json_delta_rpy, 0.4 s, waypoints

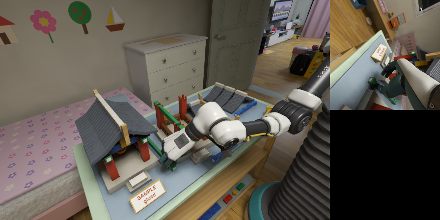R 651 -295 75, 7 -44 -89, 99 17 0, 28, tips 15 25 125, 24 68 125, 7 69 125, -10 40 66, -21 40 59. Base. Camera 807 63 545, -32 -77 -55, -91 42 -7

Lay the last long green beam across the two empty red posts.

{"arm": {"position": {"x": 0.1, "y": -0.2, "z": -43.2}, "rotation": {"roll": -0.2, "pitch": -0.3, "yaw": 0.4}, "thumb": {"thumb_x": 0.2, "thumb_y": 0.1, "thumb_z": 0.0}, "middle": {"middle_x": 0.0, "middle_y": 0.1, "middle_z": 0.0}, "ring": {"ring_x": 0.0, "ring_y": 0.0, "ring_z": 0.1}, "little": {"little_x": 0.3, "little_y": -0.1, "little_z": 0.0}}, "base": {"forward": 0.2, "left": 0.1, "turn_left": 0.0}}
